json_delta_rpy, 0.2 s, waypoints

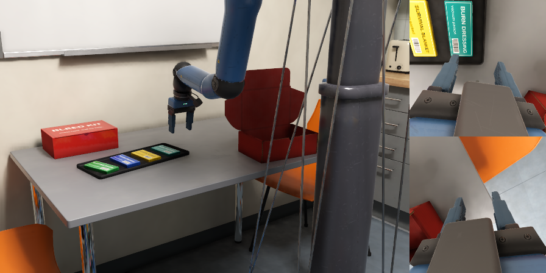R 453 -411 876, 26 -4 -97, -16 -99 0, 50. L 531 242 837, 17 1 -99, 15 -99 2, 66. Base. Camera -1013 835 1265, 88 -40 -27, -41 -91 0

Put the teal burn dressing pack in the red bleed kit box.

{"right": {"position": {"x": 0.1, "y": 0.4, "z": -0.4}, "rotation": {"roll": 0.1, "pitch": -0.1, "yaw": 0.0}}, "left": {"position": {"x": 30.6, "y": 47.9, "z": -24.7}, "rotation": {"roll": -0.3, "pitch": 6.2, "yaw": 10.8}}, "base": {"forward": -0.2, "left": -0.3, "turn_left": 0.0}}
